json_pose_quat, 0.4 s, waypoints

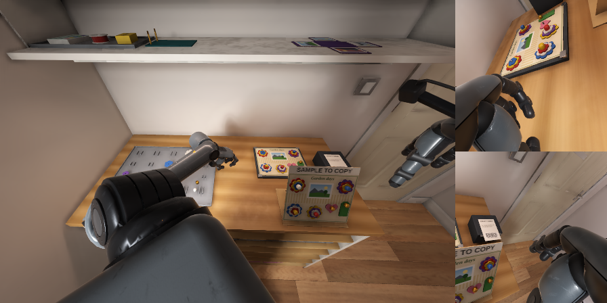R 505 13 390, 0 0 -100, 100 0 0, 96, tips 17 -13 122, 29 106 123, 6 107 125, -18 107 121. L 379 460 44, 1 0 -100, -100 9 -1, 13, tips 17 -26 108, 26 -67 110, 6 -44 75, -13 -40 67. Base. Head 54 44. Camera 98 66 624, 42 58 -70, 81 -59 0
{"right": {"position": [0.505, 0.013, 0.390], "rotation": [0.000, -0.707, -0.707, 0.001], "gripper": 0.096, "thumb": [0.017, -0.013, 0.122], "index": [0.029, 0.106, 0.123], "middle": [0.006, 0.107, 0.125], "ring": [-0.018, 0.107, 0.121]}, "left": {"position": [0.379, 0.460, 0.044], "rotation": [0.004, -0.676, 0.737, -0.002], "gripper": 0.013, "thumb": [0.017, -0.026, 0.108], "index": [0.026, -0.067, 0.110], "middle": [0.006, -0.044, 0.075], "ring": [-0.013, -0.040, 0.067]}, "base": [0.000, 0.000, 0.000], "head": [0.940, 0.776]}

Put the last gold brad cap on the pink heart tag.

{"right": {"rotation": [0.000, -0.707, -0.707, 0.000]}, "left": {"position": [0.231, 0.505, 0.030], "rotation": [0.002, -0.623, 0.782, 0.003], "gripper": 0.014, "index": [0.026, -0.067, 0.109], "ring": [-0.013, -0.040, 0.066]}}
